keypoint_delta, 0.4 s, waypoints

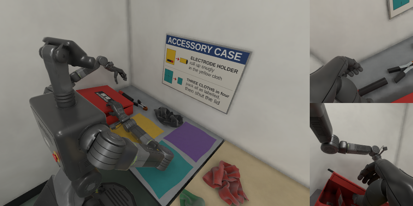R -288 625 847, -70 41 58, -17 -89 43, 32, tips 15 23 124, 21 71 126, 4 70 125, -12 71 122, -27 73 109. L -256 559 1162, 21 97 -13, -70 6 -71, 69, tips 15 -5 125, 21 -89 126, 4 -89 125, -12 -90 121, -27 -92 108. Base. Camera 1559, 3 55 83, 100 -5 0

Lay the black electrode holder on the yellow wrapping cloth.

R501499500499496502500504498t500503500i500500500m499500501r500500500l500500500 L530535518471502509478509515t500500500m500500500r500500500l500500500 B500500500
